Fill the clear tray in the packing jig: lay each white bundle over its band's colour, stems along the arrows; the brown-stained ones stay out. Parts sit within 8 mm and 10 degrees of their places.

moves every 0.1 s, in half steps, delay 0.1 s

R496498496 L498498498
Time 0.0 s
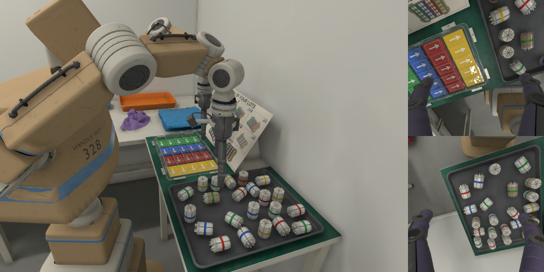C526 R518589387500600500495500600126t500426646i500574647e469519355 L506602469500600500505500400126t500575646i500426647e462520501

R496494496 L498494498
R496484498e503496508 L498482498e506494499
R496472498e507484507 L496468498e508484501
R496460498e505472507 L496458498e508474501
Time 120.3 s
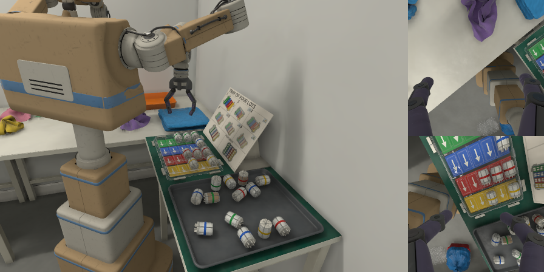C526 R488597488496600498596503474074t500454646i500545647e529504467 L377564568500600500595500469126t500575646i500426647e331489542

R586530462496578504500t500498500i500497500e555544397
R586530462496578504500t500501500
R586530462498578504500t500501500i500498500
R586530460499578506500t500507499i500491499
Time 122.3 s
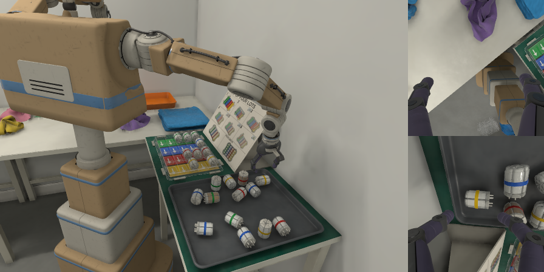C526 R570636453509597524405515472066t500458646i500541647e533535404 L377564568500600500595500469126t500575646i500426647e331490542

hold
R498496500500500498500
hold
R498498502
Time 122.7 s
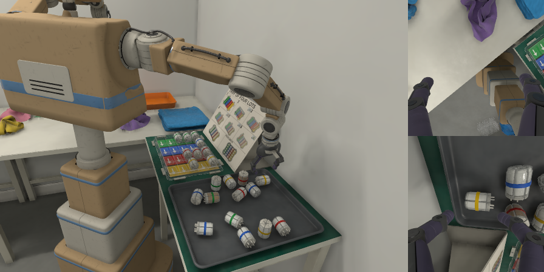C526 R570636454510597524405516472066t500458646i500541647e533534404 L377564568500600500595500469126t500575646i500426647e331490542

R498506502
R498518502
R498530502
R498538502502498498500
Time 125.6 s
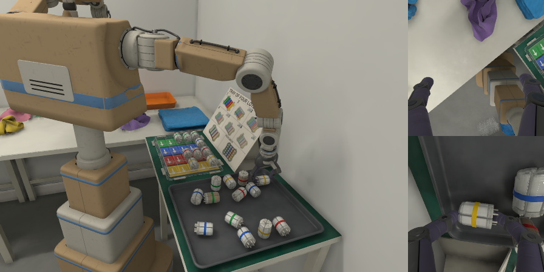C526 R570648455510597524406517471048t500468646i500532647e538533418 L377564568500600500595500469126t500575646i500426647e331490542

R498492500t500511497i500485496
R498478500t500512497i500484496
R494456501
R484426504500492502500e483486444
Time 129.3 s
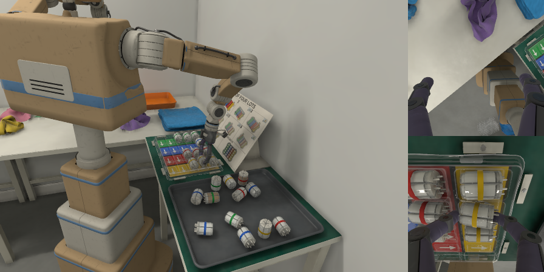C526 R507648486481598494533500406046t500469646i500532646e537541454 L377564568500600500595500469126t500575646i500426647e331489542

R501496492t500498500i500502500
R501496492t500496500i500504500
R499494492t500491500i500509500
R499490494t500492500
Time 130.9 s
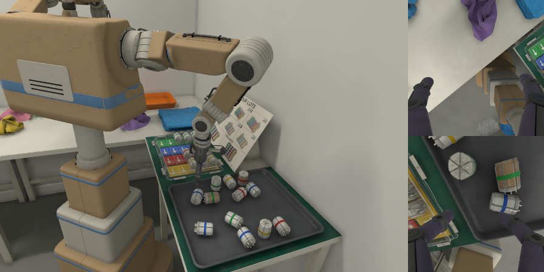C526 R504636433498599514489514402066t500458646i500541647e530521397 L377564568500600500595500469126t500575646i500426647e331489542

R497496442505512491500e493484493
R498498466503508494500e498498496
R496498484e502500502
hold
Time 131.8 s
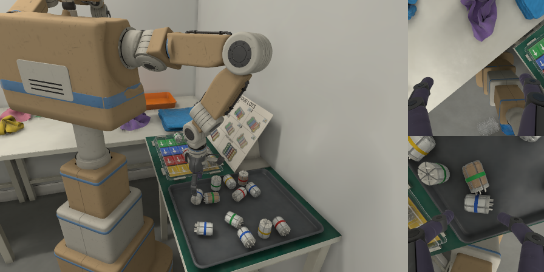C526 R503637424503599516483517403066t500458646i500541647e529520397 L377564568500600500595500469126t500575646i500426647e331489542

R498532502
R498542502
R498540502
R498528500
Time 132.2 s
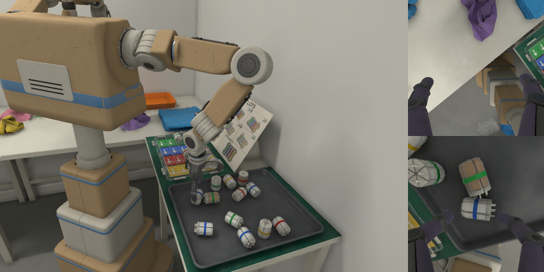C526 R504645425502599516484517403066t500458646i500541647e535530408 L378564568500600500595500469126t500575646i500426647e331489542

R496518498
R496510498
R496504498
hold
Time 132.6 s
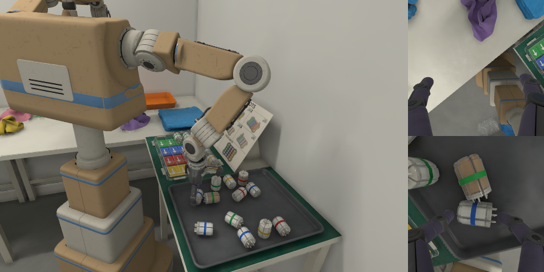C526 R503648425503599516484517403066t500458646i500541647e536534411 L377564568500600500595500469126t500575646i500426647e331489542

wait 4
R498498498
hold
hold
Rt500505500i500495500
hold
Rt500505500i500495500
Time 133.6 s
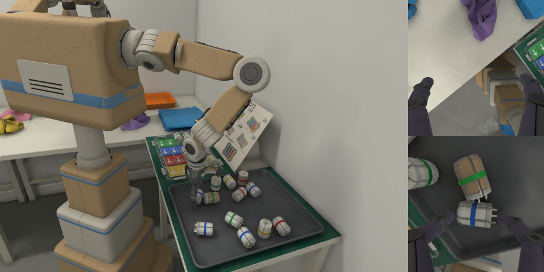C526 R503648425503599516484517403059t500462646i500538647e536535411 L377564568500600500595500469126t500575646i500426647e331489542

Rt500505500i500495500
Rt500505500i500495500
Rt500505500i500495500
Rt500505500i500495500
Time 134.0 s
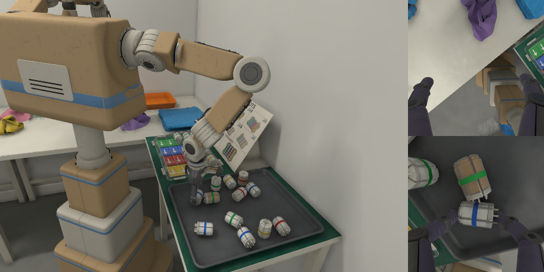C526 R503648425503599516484517403049t500467646i500533647e536535411 L377564568500600500595500469126t500575646i500426647e331489542

Rt500502499i500497499
Rt500505499i500491498
Rt500509498i500485497
R498496498t500510498i500485497
R496482500t500511498i500485497
R494462505
R489444529500496500500e490446469 Le502502500
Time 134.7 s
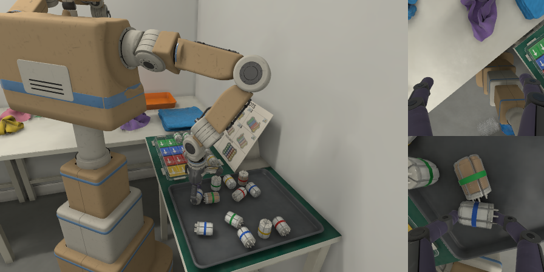C526 R503646425503599516484516403046t500468646i500531646e535530408 L377564568500600500595500469126t500575646i500426647e331489542

R483436558498490500500i500485496e492446479
R475450581496486502500
R471472600496484502500
R471488602494482501500
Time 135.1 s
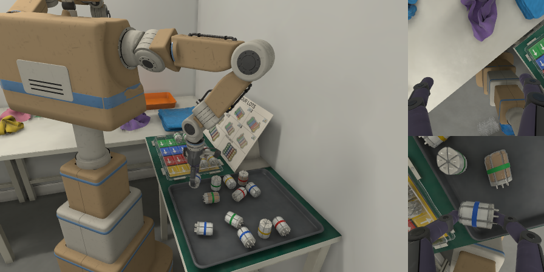C526 R498635442500599514493514401046t500468646i500531646e536527408 L377564568500600500595500469126t500575646i500426647e331489542

R476494605494482499500
R476496609494484499500
R475498616492484497500
R472498622492482497500
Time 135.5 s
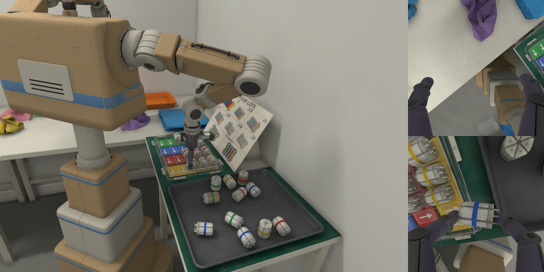C526 R493634466498599511506511401046t500468646i500531646e539544435 L378564568500600500595500469126t500575646i500426647e331489542

R468498624492480497500e471522664
R464498621492480497500e462488659
R468496620494482497500e453474638
R470496620496482498500e445482613
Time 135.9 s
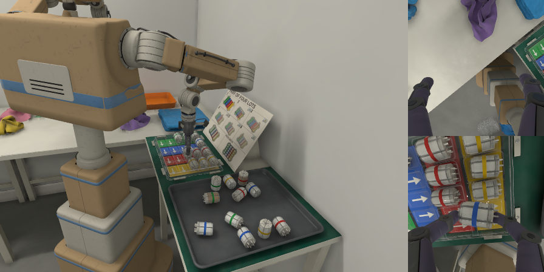C526 R487635493499600505521505402046t500468646i500531646e531544467 L377564568500600500595500469126t500575646i500426647e331489542

R467498619496480498500e439486600
R470498608496482498500e434484590
R476500589498486498500e440484571
R481506567498490498500e453494548
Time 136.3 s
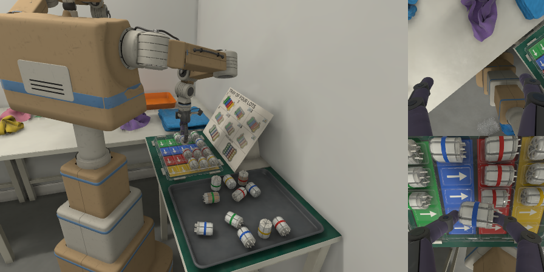C526 R481635517499600501533501406046t500468646i500531646e518541486 L377564568500600500595500469126t500575646i500426647e331489542

R488510540500494500500
R496508515502496500500
R500504502
hold
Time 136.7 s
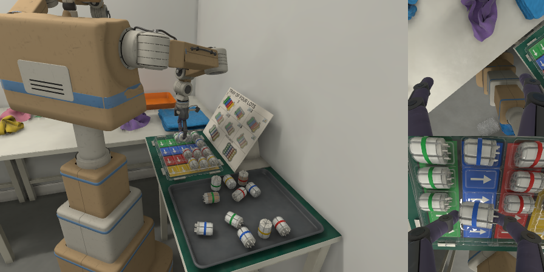C526 R480637522500600500537500407046t500468646i500531646e514541490 L377564568500600500595500469126t500575646i500426647e331489542

hold
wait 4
R500498496
hold
hold
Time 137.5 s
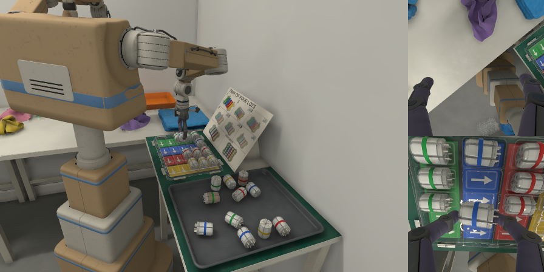C526 R480637522500600501536501407046t500468646i500531646e514542489 L377564568500600500595500469126t500575646i500426647e331489542

R500496498
R500498498
R500506498
R500516498
R500526498
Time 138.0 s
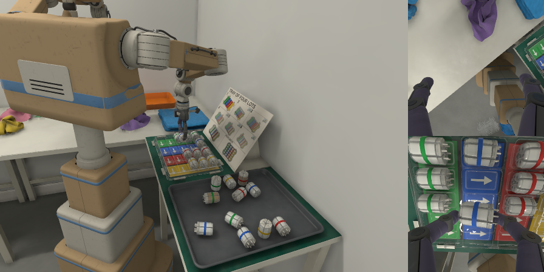C526 R480640522500600500536500407046t500468646i500531646e514543489 L377564568500600500595500469126t500575646i500426647e331489542

R500532498
R500530498
R500522498
R500514496
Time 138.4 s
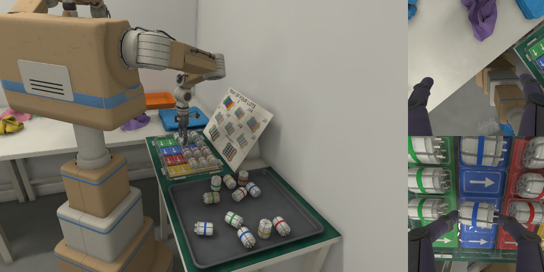C526 R480646522500600500536500407046t500468646i500531646e512547489 L377564568500600500595500469126t500575646i500426647e331489542

R500508496
hold
R498498498
hold
hold
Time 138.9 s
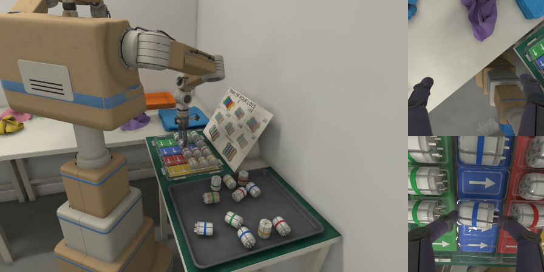C526 R480648522500600501536501407046t500468646i500531646e512548489 L377564568500600500595500469126t500575646i500426647e331489542

R502498496t500506499i500492499
R501498492t500501500i500499500
R503496490t500498500i500502500
R503496490t500496500i500503500
R503494492t500491500i500508500
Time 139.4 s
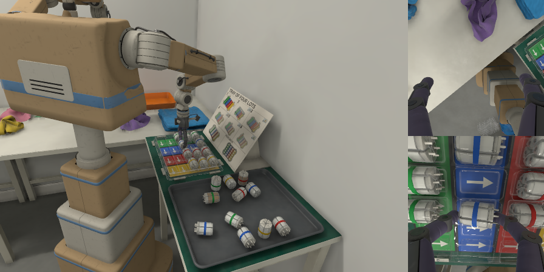C526 R481648521500600501536501407051t500466646i500533647e513548488 L377564568500600500595500469126t500575646i500426647e331489542

R501490494t500492500i500509500
R500478496500502498500i500506500
R503464492500504496500
R516450466503516490500
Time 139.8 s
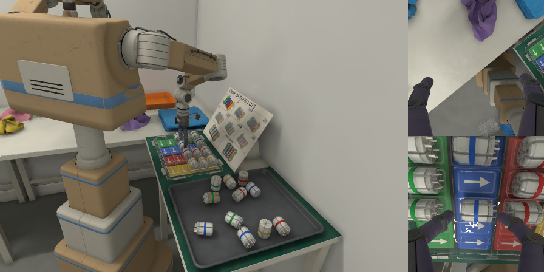C526 R482642519502600501534500406066t500458646i500541647e514545488 L377564568500600500595500469126t500575646i500426647e331489542

R529446434506530479500e523466489
R538460413505540471500e510458503
R545480402502546468500e488460521
R547490402500548466500e468472534
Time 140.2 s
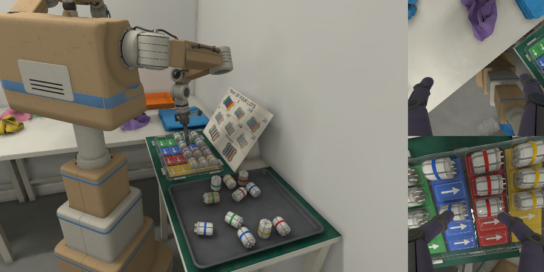C526 R491635500523597501504500400066t500458646i500541647e517538488 L377564568500600500595500469126t500575646i500426647e331489542

R549496400498550464500e453478544
R549498402494548464500e439484547
R549498402492548465500e448502536
R551498400488550465500e462520520
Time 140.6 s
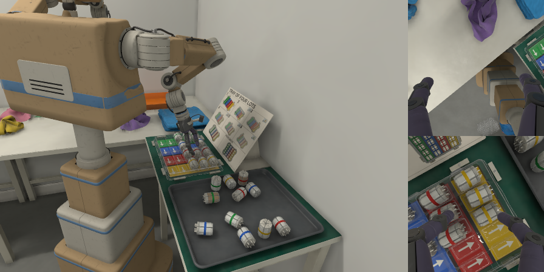C526 R501635482542590488473501404066t500458646i500541647e507535496 L377564568500600500595500469126t500575646i500426647e331489542

R551500400484550466500e475526511
R551500402482550468500e490526501
R550500406480548470500
R545500416481540476500
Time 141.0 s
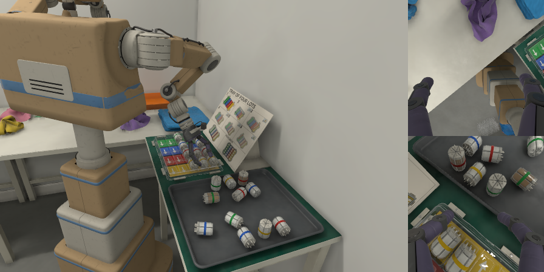C526 R512635460552576461440500420066t500458646i500541647e506541496 L377564568500600500595500469126t500575646i500426647e331489542

R535498434484532482500
R523498453488524487500
R513498472493514493500e513514486
R504498485496506496500
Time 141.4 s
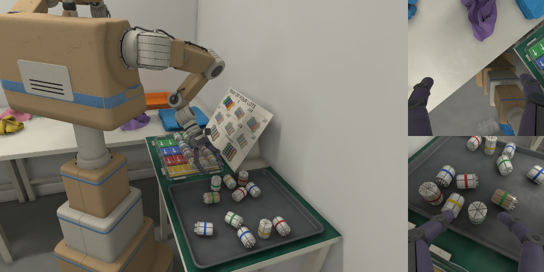C526 R518635449551567445427500432066t500458646i500541647e510545492 L377564568500600500595500469126t500575646i500426647e331489542

hold
hold
hold
hold
R502508496t500505500i500495500
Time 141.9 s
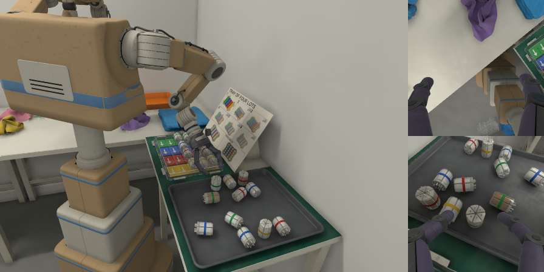C526 R518635449551566444426500433066t500458646i500541647e510545492 L377564568500600500595500469126t500575646i500426647e331489542

R503518494
R505530491t500505500i500495500
R507536489t500501500i500499500
R507534489t500504499i500494499
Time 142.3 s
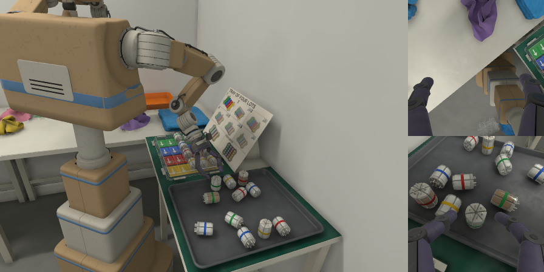C526 R519642447551566444426500433056t500463646i500536647e509551490 L377564568500600500595500469126t500575646i500426647e331489542

R507526491t500503500i500497500
R503516494t500504499i500494499
R502508496t500500501i500500501
R500504496t500500501i500501500
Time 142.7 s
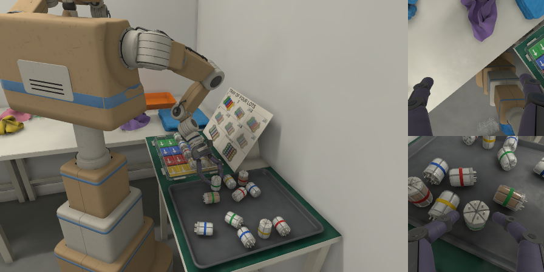C526 R520646446551566444426500433048t500467646i500532646e509554489 L377564568500600500595500469126t500575646i500426647e331489542

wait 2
Rt500500499
Rt500506499i500495500
hold
Rt500505500
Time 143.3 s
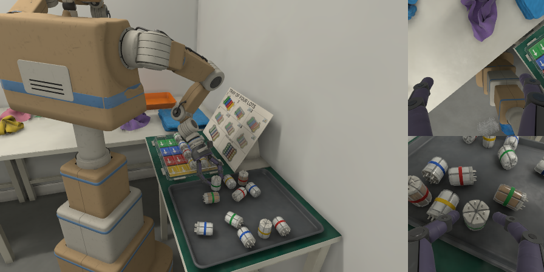C526 R520646446551566444426500433045t500469646i500531646e509554488 L377564568500600500595500469126t500575646i500426647e331489542

Rt500505500i500495500
Rt500505500i500495500
Rt500505500i500495500
Rt500502499
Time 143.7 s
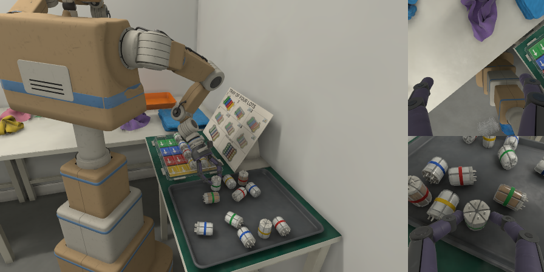C526 R520646446551566444426500433036t500475646i500527647e509554488 L377564568500600500595500469126t500575646i500426647e331489542

Rt500506498i500490497
Rt500510496i500483494
Rt500511496i500482494
R500494498t500512497i500482495
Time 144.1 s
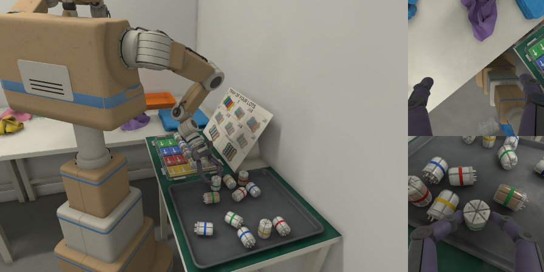C526 R520646446551566444426500433033t500476645i500525646e509554488 L377564568500600500595500469126t500575646i500426647e331489542

R500478498t500512497
R496460502502500502500
R482438520509502505500
R464428540514506513500
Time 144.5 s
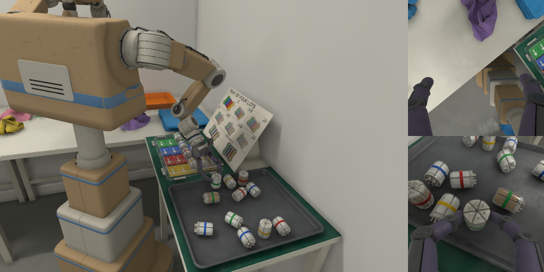C526 R519639448549569446426501433033t500476646i500525646e512547489 L377564568500600500595500469126t500575646i500426647e331489542

R445444563522508520500
R433466582529512525500
R428484589531512527500
R424492593535512528500
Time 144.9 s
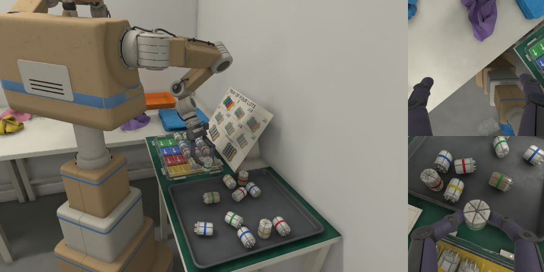C526 R505631465532585459421500439033t500476646i500525646e517533488 L377564568500600500595500469126t500575646i500426647e331489542

R424496591535512526500
R424496591537512526500
R424496589537514526500
R424496589539514526500
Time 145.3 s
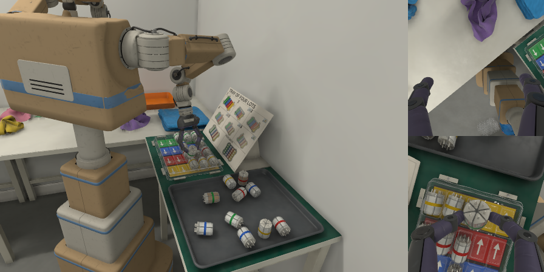C526 R488631486512598482416500446033t500476646i500525646e519529487 L377564568500600500595500469126t500575646i500426647e331489542

R426498589539512524500
R422498592539512524500e494512503
R422498590541512521500e493516507
R424500589541512521500e491528505
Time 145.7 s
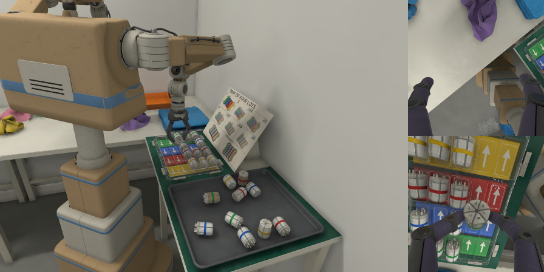C526 R474631504497600506412500453033t500476646i500525646e518531488 L377564568500600500595500469126t500575646i500426647e331489542

R425504587540512519500e489536507
R427506585540512519500e487544506
R436514572536510516500e484550504
R450520556530508513500e482548502
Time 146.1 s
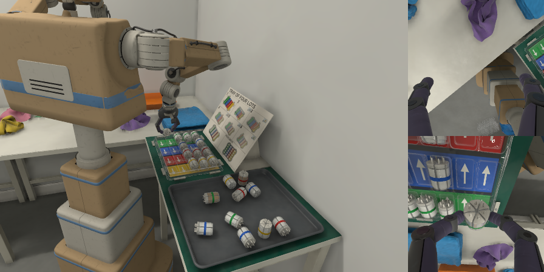C526 R456633526485592537408500462033t500476646i500525646e514540490 L377564568500600500595500469126t500575646i500426647e331489542

R471522531519504506500e490540497
R487522514510502503500
R496514500
hold
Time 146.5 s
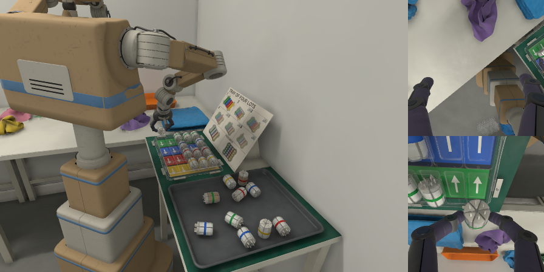C526 R452637530483588545407500464033t500476646i500525646e512546489 L377564568500600500595500469126t500575646i500426647e331489542

hold
hold
R500508498
R500518498
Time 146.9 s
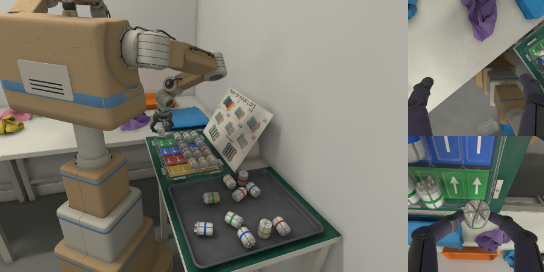C526 R452638530483588545407500464033t500476646i500525646e512547489 L377564568500600500595500469126t500575646i500426647e331489542

R498528498
R500532498
R500530498
R500522498
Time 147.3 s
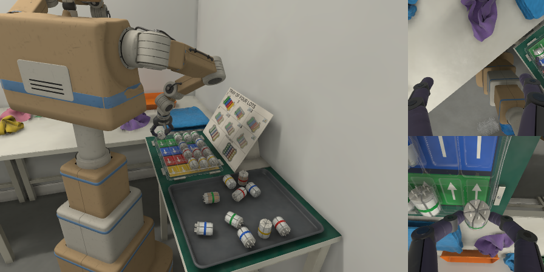C526 R452644531483588545407500464033t500476646i500525646e511551488 L377564568500600500595500469126t500575646i500426647e331489542

R500516496
R500508496
R500502498
hold
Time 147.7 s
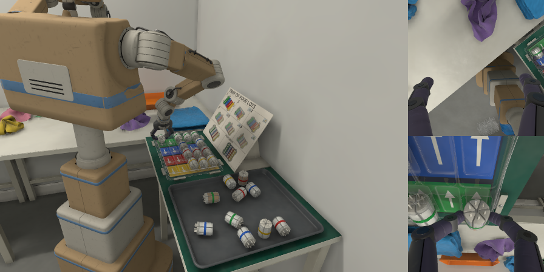C526 R452648530483588545407500464033t500476646i500525646e511553488 L377564568500600500595500469126t500575646i500426647e331489542

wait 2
Rt500506499i500491498
R502498496t500499500i500499500
Rt500498500i500502500
R500494496500500500500t500496500i500504500
